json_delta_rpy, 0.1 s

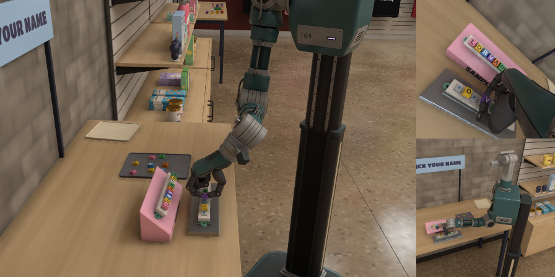R 489 -112 50, 2 -3 -100, 55 -84 4, 5, tips 19 32 107, 18 60 109, 6 45 63, -10 43 56, -22 42 51. Base. Camera 1329 456 678, -76 -51 -41, -56 83 2

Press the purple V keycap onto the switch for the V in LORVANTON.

{"arm": {"position": {"x": 0.8, "y": 1.1, "z": -1.2}, "grip": 0.00}}
